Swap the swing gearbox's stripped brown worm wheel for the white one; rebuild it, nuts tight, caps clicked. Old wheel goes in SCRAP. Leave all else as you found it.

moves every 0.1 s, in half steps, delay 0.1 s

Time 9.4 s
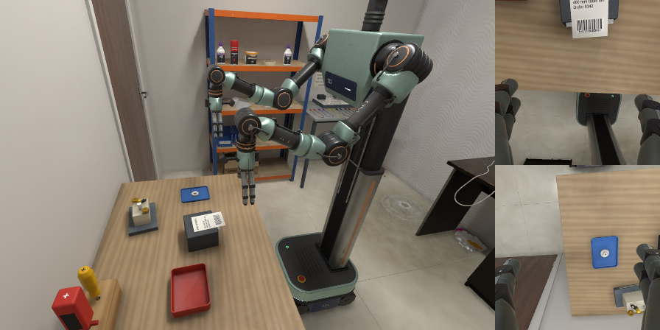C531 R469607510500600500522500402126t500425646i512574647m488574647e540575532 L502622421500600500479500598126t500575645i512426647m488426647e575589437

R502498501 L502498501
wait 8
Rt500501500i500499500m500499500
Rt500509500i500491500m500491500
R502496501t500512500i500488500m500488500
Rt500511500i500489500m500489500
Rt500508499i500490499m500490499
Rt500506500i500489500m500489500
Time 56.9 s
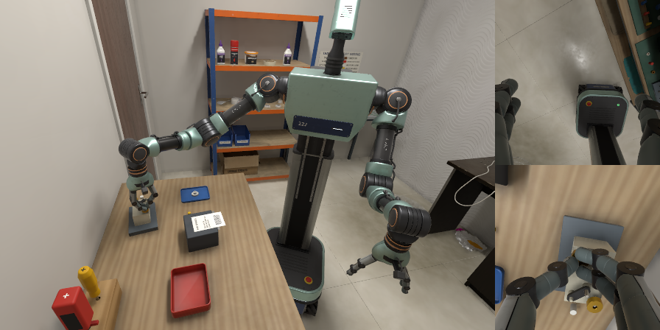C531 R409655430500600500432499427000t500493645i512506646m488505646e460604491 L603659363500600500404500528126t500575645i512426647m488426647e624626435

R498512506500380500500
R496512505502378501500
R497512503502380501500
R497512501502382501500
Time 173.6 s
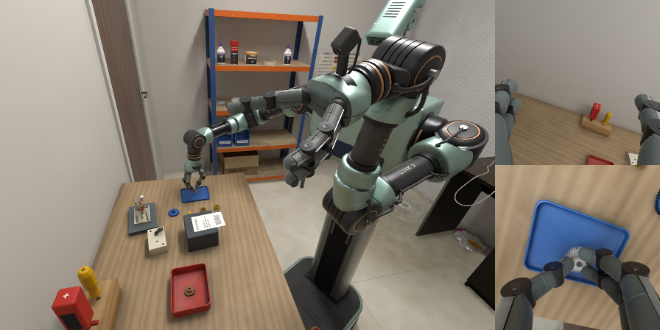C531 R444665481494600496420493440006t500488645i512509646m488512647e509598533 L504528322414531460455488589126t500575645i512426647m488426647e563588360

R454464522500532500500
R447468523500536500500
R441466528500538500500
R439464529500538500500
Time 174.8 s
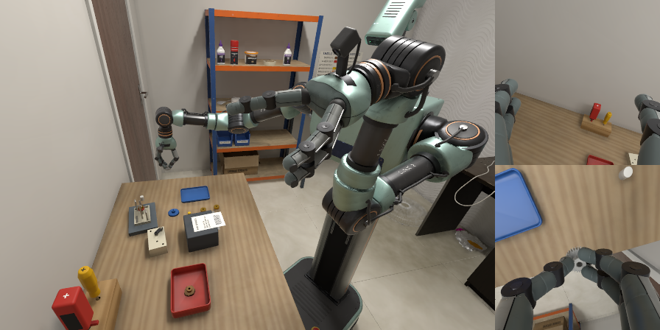C531 R412648495494600500400494501006t500488646i512509646m488512647e494598513 L504528322414531460455488589126t500575645i512426647m488426647e563588360

hold
Rm500495498 B499498503
B494493511
B488486524
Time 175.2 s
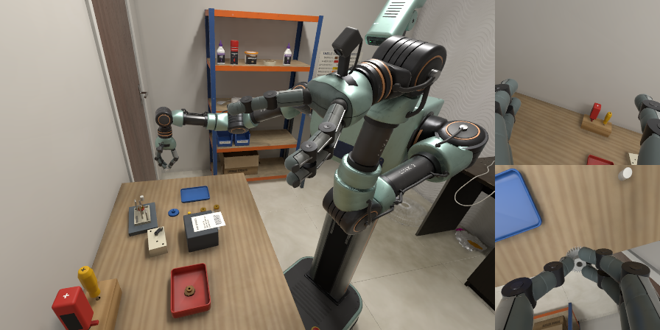C531 R412648493493600500400493499006t500488646i512509646m488512647e493598513 L505529322414531459454488588126t500575645i512426647m488426647e564588361

B481477537
B476470548
B470463559
B467459567
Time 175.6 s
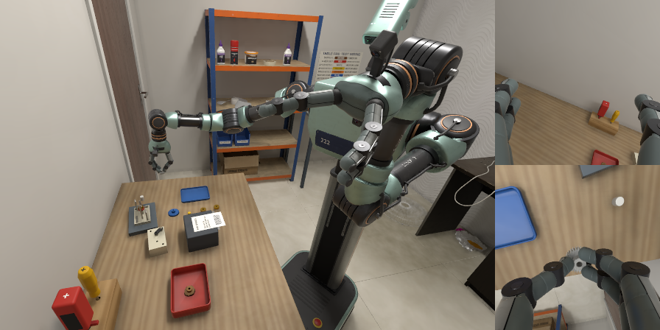C531 R407648482493600499401493486006t500488646i512509646m488512647e485598512 L523528325420531448443488581126t500575645i512426647m488426647e575588371

R502498501 B465454574
B464452578
B462450580
B462451580
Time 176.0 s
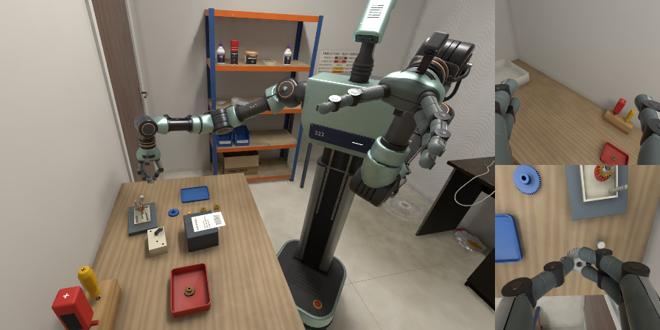C531 R402648461494600498407493464006t500488646i512509646m488512647e471598508 L550529334434531432426488566126t500575645i512426647m488426647e591588390

B464453576
B467456571
B469459566
B473466555
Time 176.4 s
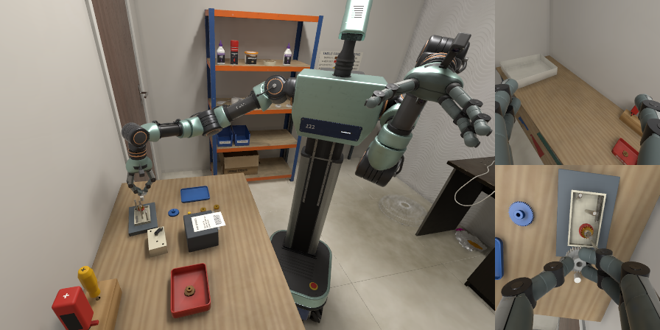C531 R401648442494600497416493446006t500488646i512509646m488512647e460598501 L573528348449530419414488550126t500575645i512426647m488426647e601588411

B477473546
B484481533
B490488520
B496495509
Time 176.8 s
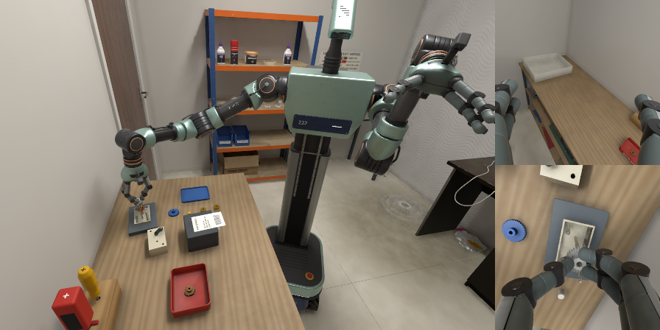C531 R403648432495600496423493437006t500488646i512509646m488512647e455598497 L583528357458530414409488540126t500575645i512426647m488426647e605588422

hold
hold
hold
hold
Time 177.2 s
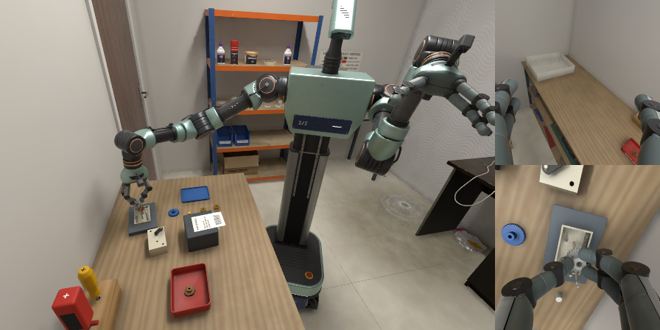C531 R403649431495600496423494437006t500488646i512509646m488512647e455598497 L584529356459531414409488540126t500575645i512426647m488426647e605588422

hold
hold
hold
hold
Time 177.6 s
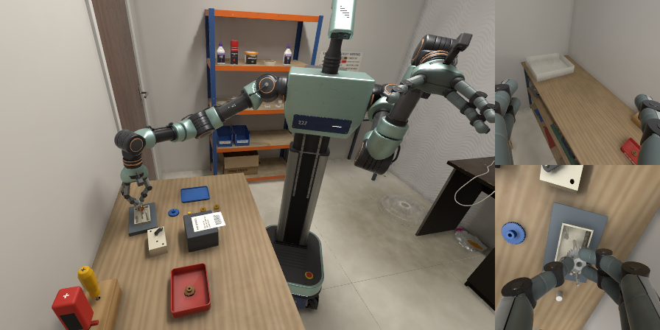C531 R403649431495600496423493437006t500488646i512509646m488512647e454598497 L583528357459531414409488540126t500575645i512426647m488426647e605588423

Ri500498499m500496499
hold
R502500505
R502502507499500497500
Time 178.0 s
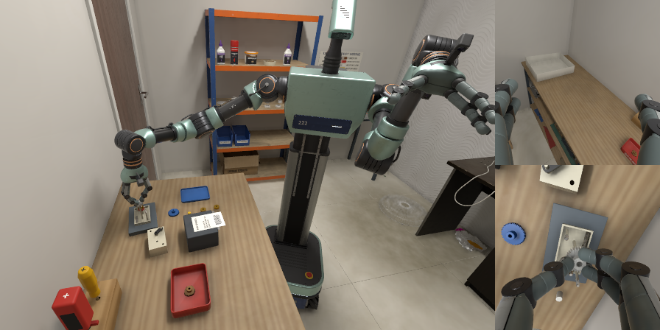C531 R403649431495600496423493437006t500488646i512509646m488512647e454598497 L583528356459531414409488540126t500575645i512426647m488426647e605588423

R503504510497502497500
R504506508
R502506505
R503506503
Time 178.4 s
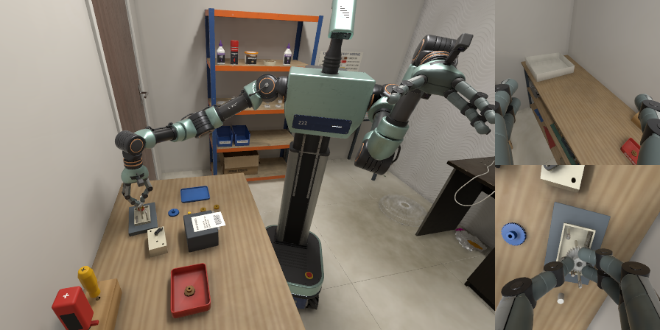C531 R403650432496600495422494438006t500488646i512509646m488512647e454598499 L583528356459531414409488540126t500575645i512426647m488426647e605588423

R504506501
R504506501
R501504503
R501502503
